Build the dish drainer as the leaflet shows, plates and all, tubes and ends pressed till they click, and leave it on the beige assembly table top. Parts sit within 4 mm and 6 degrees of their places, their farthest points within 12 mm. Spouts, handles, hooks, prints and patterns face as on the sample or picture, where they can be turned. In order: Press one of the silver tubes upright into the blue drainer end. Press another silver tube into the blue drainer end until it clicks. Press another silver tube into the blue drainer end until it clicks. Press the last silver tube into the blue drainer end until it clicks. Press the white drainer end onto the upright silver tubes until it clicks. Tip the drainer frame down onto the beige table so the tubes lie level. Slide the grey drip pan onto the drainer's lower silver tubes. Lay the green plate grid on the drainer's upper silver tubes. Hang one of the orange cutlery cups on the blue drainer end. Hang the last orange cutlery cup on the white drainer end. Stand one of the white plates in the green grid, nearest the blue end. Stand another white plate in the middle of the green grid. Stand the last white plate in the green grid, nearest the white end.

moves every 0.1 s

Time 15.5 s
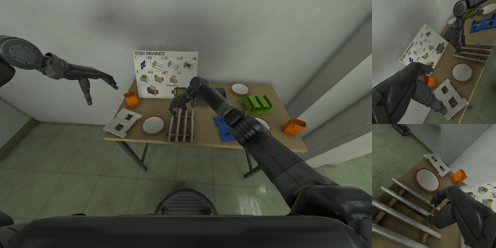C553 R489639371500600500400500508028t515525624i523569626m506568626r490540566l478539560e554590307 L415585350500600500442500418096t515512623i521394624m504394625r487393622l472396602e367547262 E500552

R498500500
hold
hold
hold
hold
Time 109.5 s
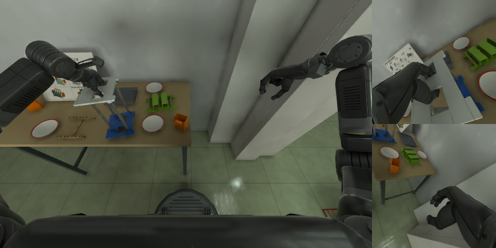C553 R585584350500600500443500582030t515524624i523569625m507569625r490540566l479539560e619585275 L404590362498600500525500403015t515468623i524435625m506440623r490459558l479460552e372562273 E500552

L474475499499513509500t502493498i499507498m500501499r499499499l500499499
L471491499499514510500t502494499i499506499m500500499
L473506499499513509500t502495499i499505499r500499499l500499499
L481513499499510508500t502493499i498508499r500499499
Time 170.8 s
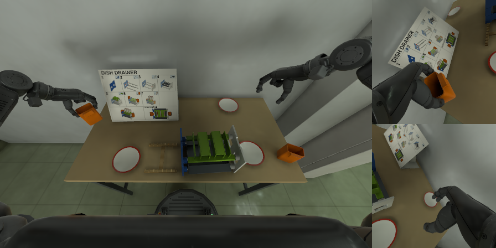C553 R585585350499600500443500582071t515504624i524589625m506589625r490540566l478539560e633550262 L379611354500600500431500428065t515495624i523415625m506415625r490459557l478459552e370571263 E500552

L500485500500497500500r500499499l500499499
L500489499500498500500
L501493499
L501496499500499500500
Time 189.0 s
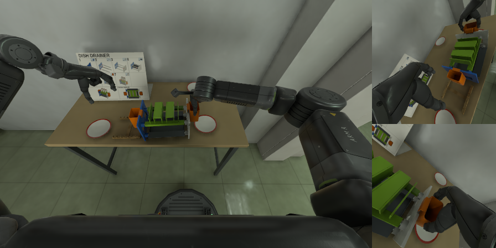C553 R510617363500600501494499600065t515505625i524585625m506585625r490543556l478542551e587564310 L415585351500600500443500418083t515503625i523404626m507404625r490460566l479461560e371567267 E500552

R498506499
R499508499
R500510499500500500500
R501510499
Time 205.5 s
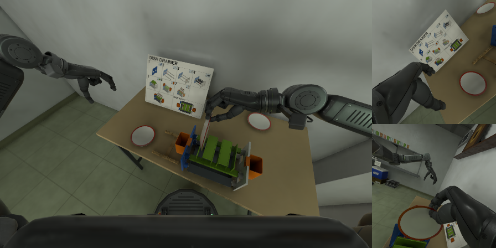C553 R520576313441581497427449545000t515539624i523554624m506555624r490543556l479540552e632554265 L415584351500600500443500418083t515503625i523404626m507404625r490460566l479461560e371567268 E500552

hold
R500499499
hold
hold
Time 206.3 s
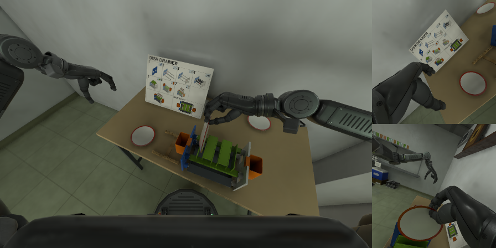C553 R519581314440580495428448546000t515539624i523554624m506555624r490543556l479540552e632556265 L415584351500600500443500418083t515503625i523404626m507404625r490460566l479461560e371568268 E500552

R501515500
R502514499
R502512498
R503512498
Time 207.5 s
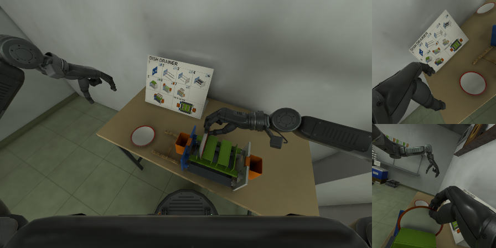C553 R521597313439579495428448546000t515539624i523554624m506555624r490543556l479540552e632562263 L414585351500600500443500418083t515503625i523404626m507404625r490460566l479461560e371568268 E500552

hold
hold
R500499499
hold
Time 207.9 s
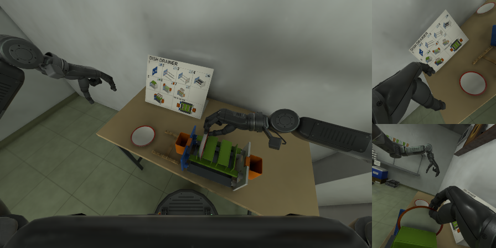C553 R521598313439579496428448546000t515539624i523554624m506555624r490543556l479540552e632563263 L414585351500600500443500418083t515503625i523404626m507404625r490460566l479461560e371568268 E500552

hold
Rt501507498i500498499m500498499l500499501
Rt500499500i500499500m500499500l500500501
R501500500i500501500m500501500l500501500
Rt500499500i500502500m500502500l500501500
Rt500499500i500503500m500503500
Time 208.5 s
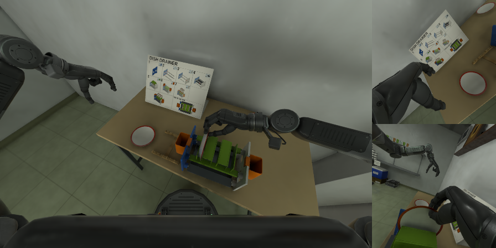C553 R521598313439579496428448546004t515537624i523556624m506557624r490543556l478540553e632563263 L415585351500600500443500418083t515503625i523404626m507404625r490460566l479461560e371568268 E500552

Rt500497500i500503500m500503500
Rt500493500i500506500m500506500r500498504l501499502
Ri500505501m500505501r500499504l501499504
Ri500504501m500504501r500498507l501500503
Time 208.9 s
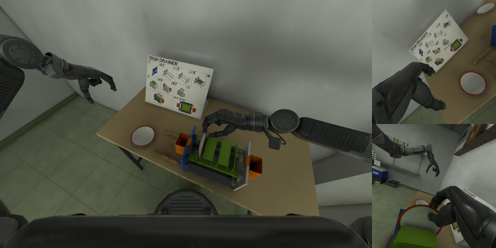C553 R521598313439579495428448546016t514531624i523562625m506563625r490542559l479539556e632563263 L415585351500600500443500418083t515503625i523404626m507404625r490460566l479461560e371568268 E500552

Ri500502501m500502501l500500502
Rt501499500i501502500r500500503l500500502
Rr500500502
Rr500500502l501500502
Rr500500502
R502496500r500500502l500500501
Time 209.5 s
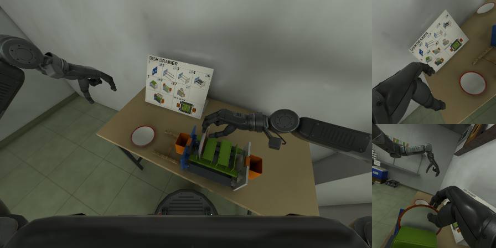C553 R521598313439579495428448546019t515530624i524564625m506564625r490541565l479539559e632563263 L415585351500600500443500418083t515503625i523404626m507404625r490460566l479461560e371568268 E500552

R505492500l500500501
R509485500
R511478500
R510475500
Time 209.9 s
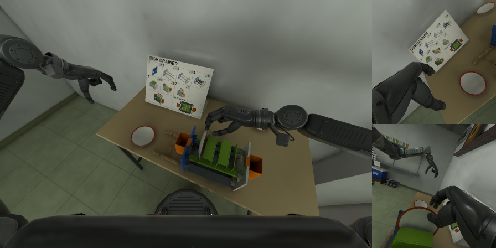C553 R524592313439579496429448547019t515530624i524564625m506564625r490541566l479539560e633561260 L415585351500600500443500418083t515503625i523404626m507404625r490460566l479461560e371568268 E500552

R507479500
R504486500
R501493500
hold
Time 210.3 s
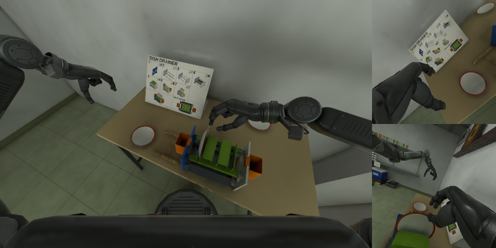C553 R526586313439579496428448546019t515530624i524564625m506564625r490541566l479539560e634559259 L414585351500600500443500418083t515503625i523404626m507404625r490460566l479461560e371568268 E500552

R500499500
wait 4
R500500500
hold
hold
hold
R506504505500499498500t500501500i499500500m500499500
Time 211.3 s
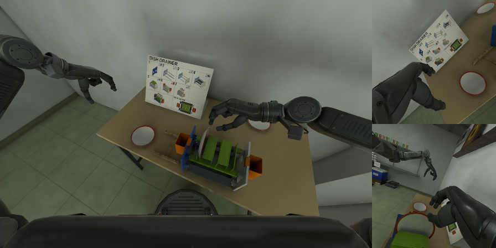C553 R526587314439579495428448546019t515530624i524564625m506564625r490541566l479539560e634559259 L414585351500600500443500418083t515503625i523404626m507404625r490460566l479461560e371568268 E500552

R513509510501498496500t500505499i499498500m500497499r500500498l500500499
R522516518501497492500t500501500i499500500m500499500r500499500l501500500e499499504
R529521524501497489500t500498500i500500501m500501500e498498507
R533524529501496487500t500497501i501500500r500500501l500500501e496500512
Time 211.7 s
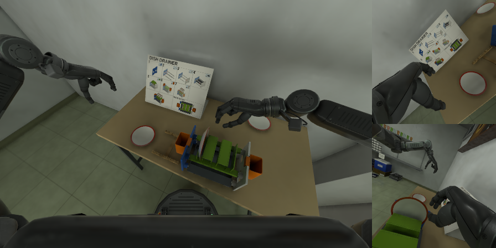C553 R536594321449586494421456543018t515531624i523564626m506563625r490540566l479539559e633558260 L414584351500600500443500418083t515503625i523404626m507404625r490460566l479461560e371567268 E500552

R536527531501496486500e496502512
R536528531501496486500
R536527531501496486500
R536527530501495486500
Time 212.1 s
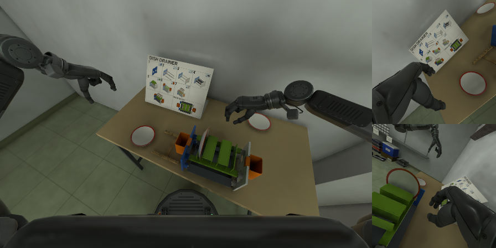C553 R551606334467594492411472537019t515530624i524563625m506564625r490540566l478539560e631560266 L414584351500600500443500418083t515503625i523404626m507404625r490460566l479461560e371567268 E500552

R536527530501495486500
R536528530501495486500
R535527531502495486500
R535527530502495486500e486502524
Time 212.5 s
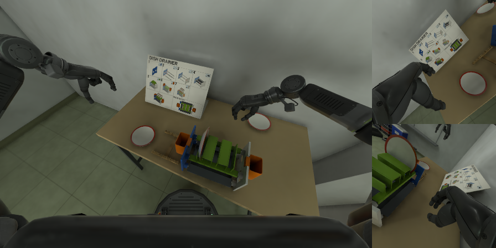C553 R567617347486599492405489530019t515530624i524563625m506564625r490540566l478539560e626563275 L414584351500600500443500418083t515503625i523404626m507404625r490460566l479461560e371567268 E500552

R535527530501496486500e484501525
R536528530501496486500e482503526
R535528530502495486500
R535527529502495487500
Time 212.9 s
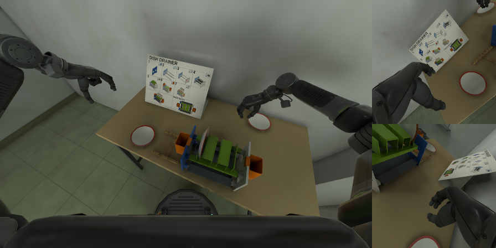C553 R580628358503600493403505524019t515530624i524563625m506564625r490540566l478539560e619564285 L414584351500600500443500418083t515503625i523404626m507404625r490460566l479461560e371567268 E500552

R533525528501495487500
R530523524501496488500
R524518520501496490500
R518513514501497493500
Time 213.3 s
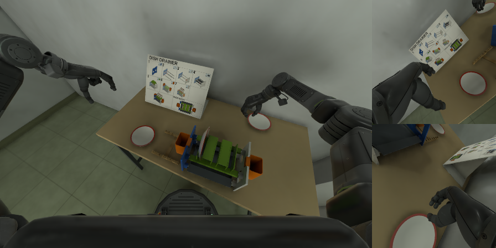C553 R594638369521598494404521518019t515530624i524563625m506564625r490540566l478539560e608567295 L414584351500600500443500418083t515503625i523404626m507404625r490460566l479461560e371567267 E500552

R513510510501498495500
R509507507501499496500
R506504504
hold
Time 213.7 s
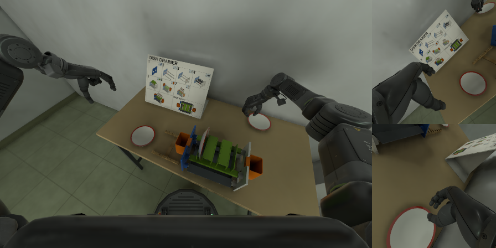C553 R598641372525597495405525517019t515530624i524563625m506564625r490540566l478539560e602569300 L415584351500600500443500418083t515503625i523404626m507404625r490460566l479461560e371567267 E500552

hold
hold
hold
R500505499501500499500
R501512499
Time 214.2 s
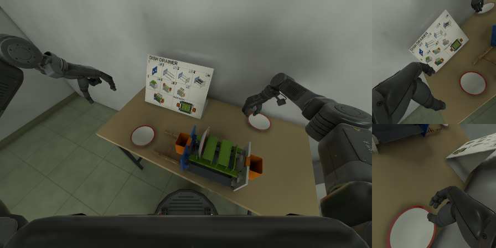C553 R597642372525597496405526517019t515530624i524563625m506564625r490540566l478539560e602569300 L414584351500600500443500418083t515503625i523404626m507404625r490460566l479461560e371567267 E500552

R501519498
R501521498
R501518498
R501513499
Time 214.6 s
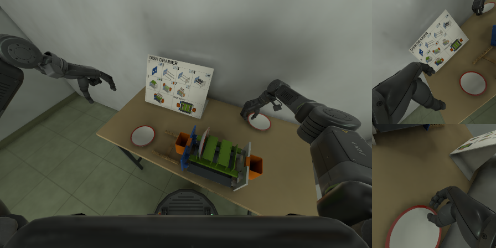C553 R598650371526597496405526517019t515530624i524563625m506564625r490540566l478539560e599574301 L414584351500600500443500418083t515503625i523404626m507404625r490460566l479461560e371567267 E500552

R502508499
R503507499
R504504499
R505502498
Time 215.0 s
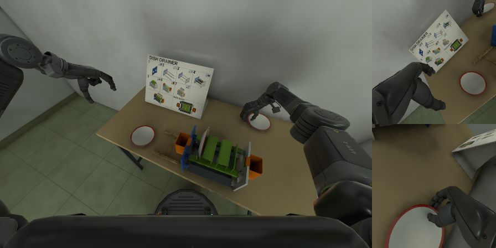C553 R599653371525597496405526517019t515530624i524562625m506564625r490540566l478539560e596575302 L415584351500600500443500418083t515503625i523404626m507404625r490460566l479461560e371567268 E500552

Ri500502501
R503502498
hold
Ri500503501
hold
Rt500505500i500497501m500495500
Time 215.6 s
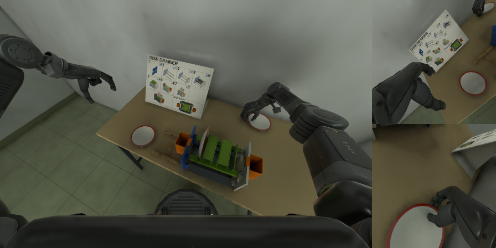C553 R599653371525597496405525517018t515530624i524562625m506563625r490540566l478539560e596576302 L415584351500600500443500418083t515503625i523404626m507404625r490460566l479461560e371567268 E500552

hold
Rt500505500i500496500m500495500
Rt499500500i500499500m500495500
Rt500502500m500499500
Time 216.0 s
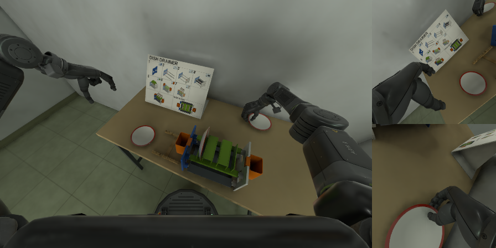C553 R599653371525597496405526517011t515532625i524559625m507558626r490540566l478539560e596576302 L415584351500600500443500418083t515503625i523404626m507404625r490460566l479461560e371567268 E500552

Rt500508497i500497499m500498498r500500499l501500499
Rt501515495i499495498m499496497r500500497l501500497
Rt502518494i499493498m499494497
R501498499500500498500t502515495r500500497l501500497
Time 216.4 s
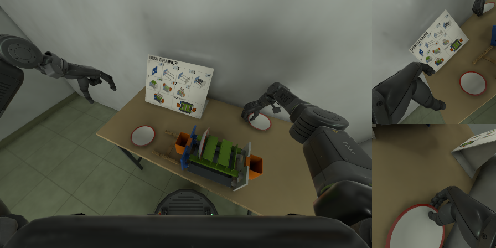C553 R600653371526597496405526517008t515535624i524558625m506558625r490540564l479539557e596576302 L415584351500600500443500418083t515503625i523404626m507404625r490460566l479461560e371567268 E500552

R499493499499500496500m500493497r500500497l501500497
R498486499499500496500i499492497r500500497
R499480500500501497500r500500497l500500498e513485496
R502476500500504499500r500500497l500500498e513483496
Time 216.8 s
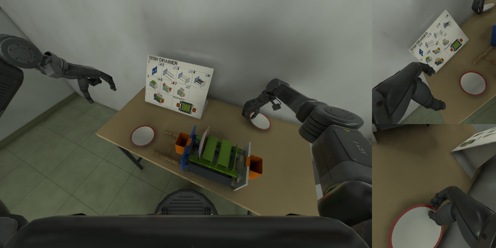C553 R599647371531595495407531518004t515537623i524555624m506556624r490540560l479539554e600572301 L414584351500600500443500418083t515503625i523404626m507404625r490460566l479461560e371567267 E500552

R506472500501506502500
R509472501502508506500i499496499r500501498l500501498
R511472501503510510500t501512496
R510475501504512512500r499501498
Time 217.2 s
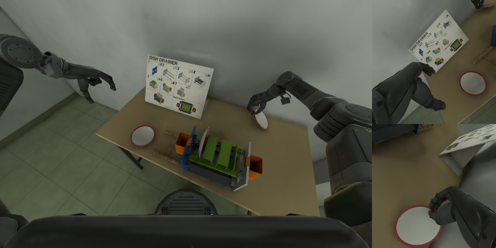C553 R602637372521598494407522530001t515539623i524555624m506555623r490541558l479540552e606567298 L414584351500600500443500418083t515503625i523404626m507404625r490460566l479461560e371567267 E500552

R510478500505512513500i499495498r499501499l500501499
R509482500506512514500
R509483500507512515500r500501499l500501499
R508484499507512514500t501512496r500502499l500501499
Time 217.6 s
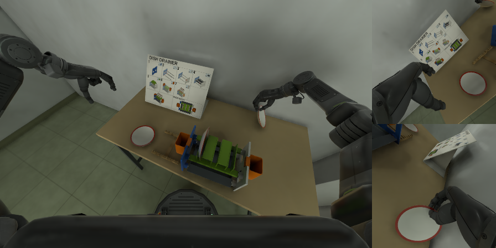C553 R605630373501600501412500547001t515539623i523554624m506555623r490542556l478541551e613567291 L414584351500600500443500418083t515503625i523404626m507404625r490460566l479461560e371567267 E500552

R509484498508512514500
R509484498508512513500
R509484497509512513500
R508484496509511512500
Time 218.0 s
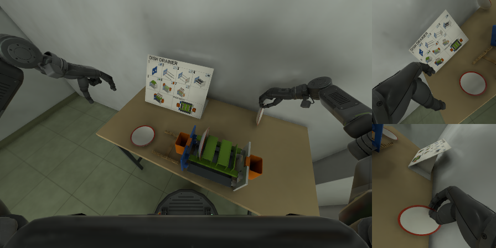C553 R608624373484598514423478560000t515539623i523554624m506554623r490543556l478542551e621568281 L414584351500600500443500418083t515503625i523404626m507404625r490460566l479461560e370567268 E500552

R509484495510512512500
R507482495509512511500e517497473
R506481496508511510500
R501476495506508508500
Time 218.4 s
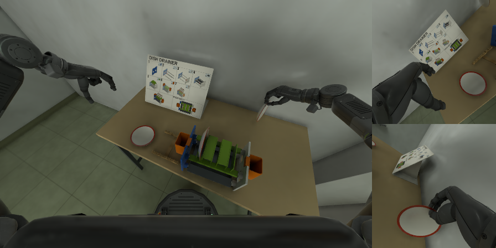C553 R610616372473592529437460567000t515539623i523554624m506554623r490543556l478542551e627568271 L414584351500600500443500418083t515503625i523404626m507404625r490460566l479461560e370567268 E500552

R494470491504504506500
R485462486501501505500
R479457482499497505500
R474457479497495506500
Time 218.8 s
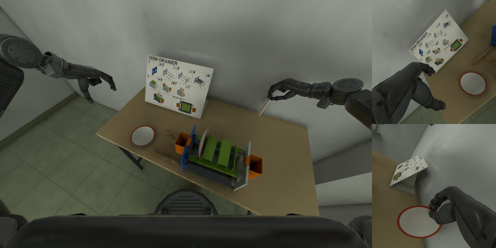C553 R604601366467589530440455567000t515539623i523554624m506555623r490543556l478542551e632563262 L414584351500600500443500418083t515503625i523404626m507404625r490460566l479461560e370567268 E500552

R471458477496494506500
R468461474496494505500
R466464473496493505500
R464468471495493506500
